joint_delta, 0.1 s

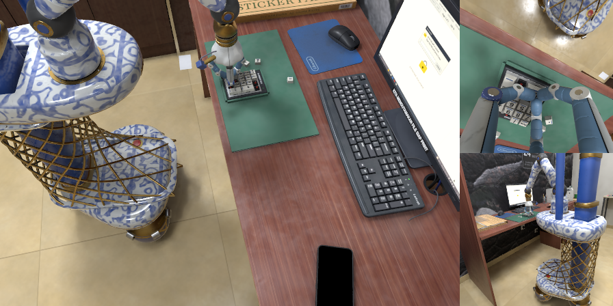R joints 12 37 13 112 -15 33 -85, 486 -15 787, -1 0 -100, -9 100 0, 5, tips 0 -11 132, 9 5 132, -9 5 132. Torso joints 485. Base. Camera 484 -822 1672, -1 52 -85, 100 -5 -4

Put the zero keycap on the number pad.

R499500499500501500503499t500500500i500500500m500500500 B500500500
